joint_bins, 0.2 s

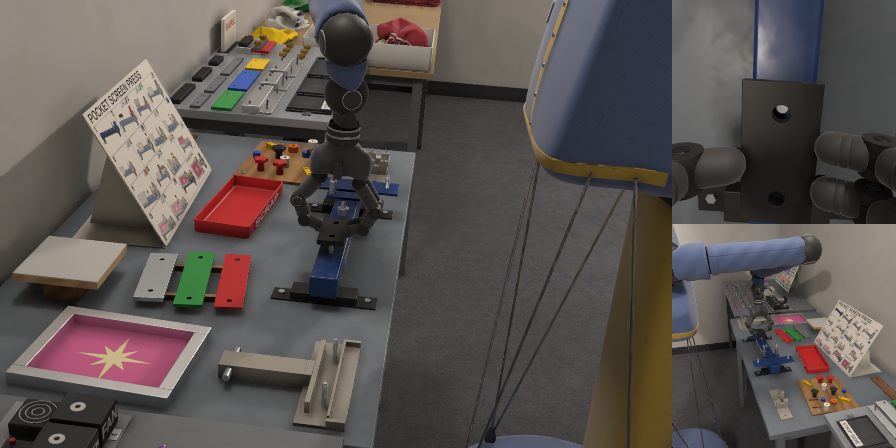R joints 96 3 -112 117 -69 -5 23, 517 137 94, 2 -1 -100, -100 3 -2, 41, tips 0 -36 160, 15 28 159, -15 28 159. Torso joints 766. Base. Camera 395 1630 801, 7 -90 -42, -99 -10 5

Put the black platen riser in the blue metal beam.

128 128 128 128 128 128 128 44 128 128 128 128 128 128 128 128 128 128 128 128 128
